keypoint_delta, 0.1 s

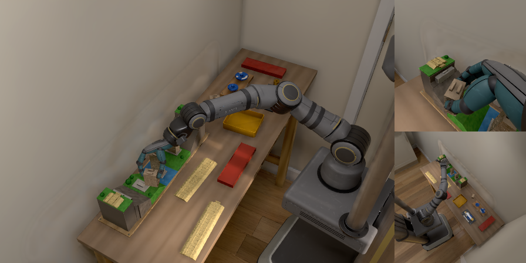R -156 951 769, -13 79 -60, -98 0 22, 35, tips 13 14 104, 18 62 105, 3 62 105. Base. Camera 1095, -1 71 70, 100 2 0

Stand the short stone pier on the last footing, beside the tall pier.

R486511517452500505486499515t500512498i500492499m500496499 B500500500
